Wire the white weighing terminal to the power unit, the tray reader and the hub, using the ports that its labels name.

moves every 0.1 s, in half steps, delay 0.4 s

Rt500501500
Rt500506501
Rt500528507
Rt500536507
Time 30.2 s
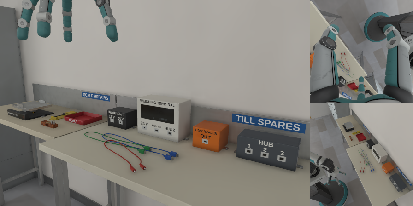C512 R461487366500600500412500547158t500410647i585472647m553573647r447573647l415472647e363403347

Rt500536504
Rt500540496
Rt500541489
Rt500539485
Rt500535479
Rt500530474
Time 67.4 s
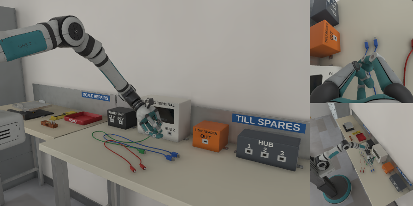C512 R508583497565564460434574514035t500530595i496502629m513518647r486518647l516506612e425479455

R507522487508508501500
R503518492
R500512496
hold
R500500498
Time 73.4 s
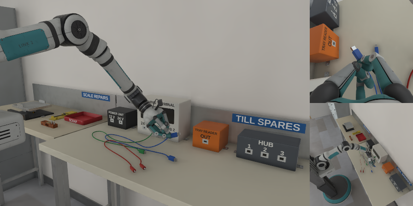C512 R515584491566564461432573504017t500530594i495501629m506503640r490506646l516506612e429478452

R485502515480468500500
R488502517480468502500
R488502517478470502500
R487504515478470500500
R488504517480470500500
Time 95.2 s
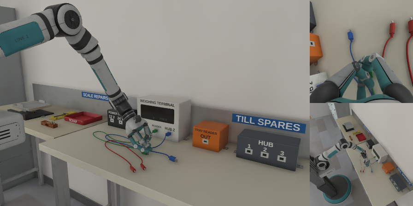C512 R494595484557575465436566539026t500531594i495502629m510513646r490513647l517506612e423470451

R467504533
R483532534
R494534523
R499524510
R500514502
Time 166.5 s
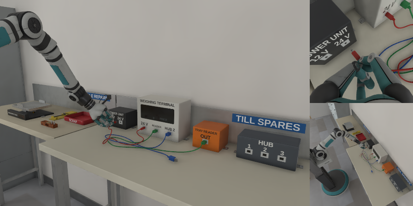C512 R441593561566572523460559430016t500531593i492500628m506501639r492507642l517506610e376472483

hold
hold
hold
hold
hold
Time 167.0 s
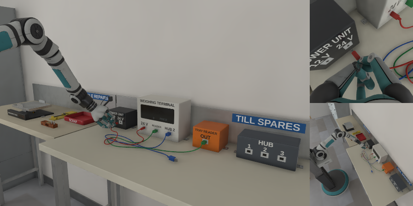C512 R443595564567571523460561432016t500531592i492500628m506501639r492507642l517506610e376476485

R507498505502502502500
R513500515
R513500513502502502500
R507500507
R504496504
R504496504
R507496505
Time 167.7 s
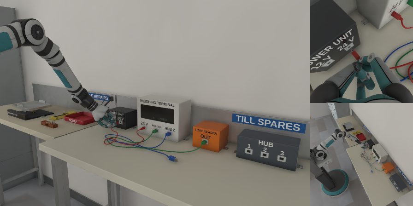C512 R443595566566571523459561432016t500531592i492500628m506501639r492507642l517506610e377477485

R507496507
hold
hold
hold
R504496504
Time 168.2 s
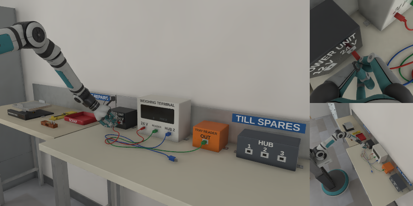C512 R445596568566571523458561433016t500531593i492500628m506501639r492507642l517506610e377479485

R507494507
R509494511
R509494515
R509494513
hold
hold
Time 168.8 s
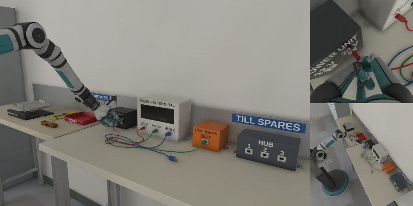C512 R445595569566571523458561433016t500531592i492500628m506501639r493507642l517507610e377480486

hold
R507494509
R509496511
R509494511
hold
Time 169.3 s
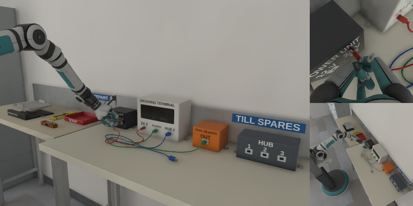C512 R446595570566572523458561433016t500531592i492500628m507502638r493508642l517507610e378481486

hold
R504496504
R502498496
R499500494
R499498492
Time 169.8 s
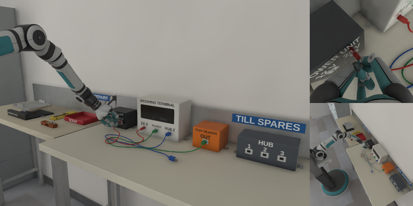C512 R446595570566572523458560433017t500531592i492501628m507503639r493509642l517507610e378482486

R497498494
hold
hold
hold
R502496502
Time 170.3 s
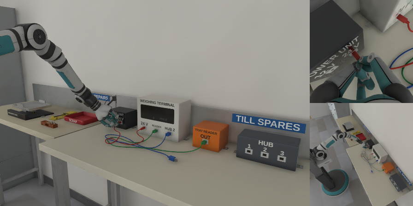C512 R446596570566571523458561433016t500531592i492500628m506501638r493507642l517507610e378481486

R505494508
hold
R505494506
hold
hold
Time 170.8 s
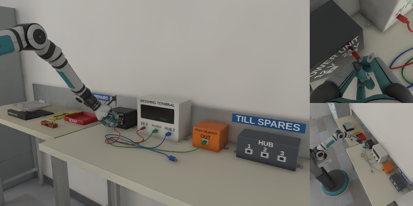C512 R446596570566571523458561433016t500531592i491500628m506501638r492507642l517507610e378481486

Rm499503501r501501497
Rm505508500r495507500
Rm504508500r495507499
Rm504509500r494507499
Rm504509499r494507499
R502498498m506510501
Rm504508505r499502502
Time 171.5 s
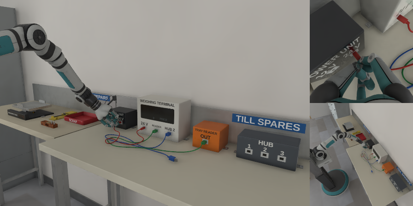C512 R447595571566571523458561433020t500531592i492501628m508504639r492511642l517507610e378481486

Rm499501504r502498503
Ri489505485m496497502r504496502
Rm497498503r503498503
Rr501500503
Rm500502504
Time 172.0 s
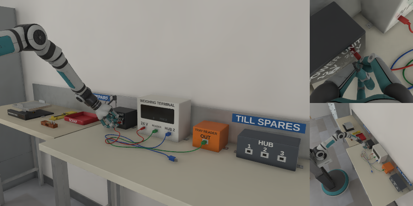C512 R447595571566571524458561433037t500531592i492501628m515517640r484519641l518507610e378481486

hold
R496490496
R488480495
R480470496
R477466490i489505485
R485464473502504500500i489505485r500500501
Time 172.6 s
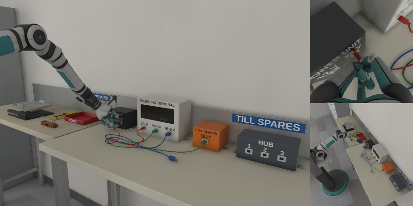C512 R447595571566571524458561433034t500531592i492501629m513518646r487518646l518507610e378481486

R500468452502510500500
R522470432504522500500
R541472420508532499500
R553476417510536501500
R559480416510536501500
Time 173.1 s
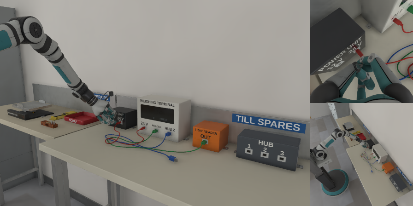C512 R442588569566571523457562434034t500531592i492501629m513518647r487518646l517507610e375474484

R561484418510536499500
R563488418510538499500
R567490420510538499500
R567492420510536499500
R567496420510536499500
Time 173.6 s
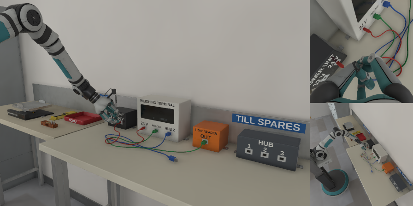C512 R453582549571570510442566452034t500531593i492501629m513518647r487518647l518507610e379464478

R567498420510536501500
R567500420510536501500
R567500420510538499500
R569504421510538499500
R569506423510536499500
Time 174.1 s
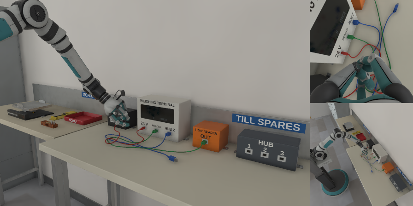C512 R470580527572569493431569480034t500531592i492501629m513518647r487518647l517507610e387462472

R567508422510536499500
R565512422510536499500
R563516424510536499500
R562520428508536499500
R554522437508532499500
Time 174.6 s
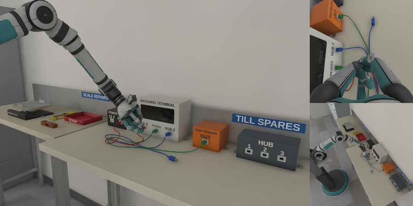C512 R488581506566571476429570511034t500531593i492501629m513518647r487518647l517507610e398465466

R543526448508526499500
R529526463506516499500
R518524476
R509516489500502500500
R501510494
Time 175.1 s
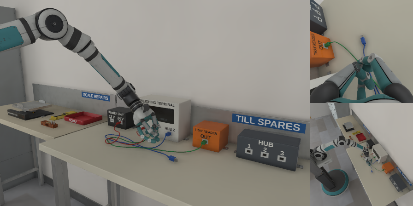C512 R504586486556574462437568539034t500531592i492501629m513518647r487518647l517507610e410474460

R498504498
hold
hold
hold
hold
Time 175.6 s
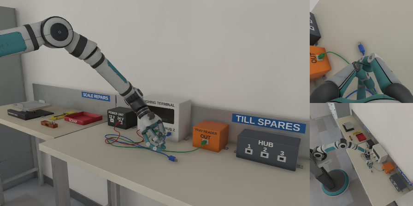C512 R509592480553575459441567545034t500531593i492501629m513518647r487518647l517507610e414479458

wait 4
R504500496500502500500
R511504489500506500500
R519510484500510500500
R522514482500510500500
R521512484500510500500
R515508487500508498500
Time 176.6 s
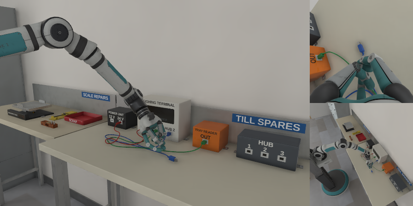C512 R509592480553575459441567545034t500531592i492501629m513518647r487518647l517507610e414480458

R509510489
R505514493
R502514496
R502508496502500500500
R502506496
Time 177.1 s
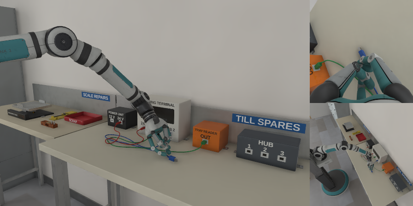C512 R514596476549574455445567550034t500531593i492501629m513518647r487518647l518507610e417488457

R502506496
R500504498
Rr500501500
Rm501502501r499503500
Rm501504501r499504500
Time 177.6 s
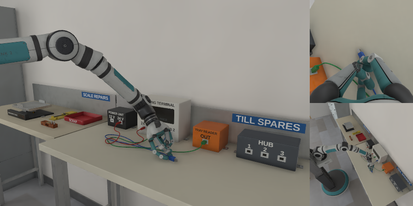C512 R516599475549575455446567551034t500531592i492501629m513518647r487518647l517507610e418490457

Rm493493500r506494500
Rm492490497r508491498
Rm493491497
Rm495495497
Rm495500499r504499499
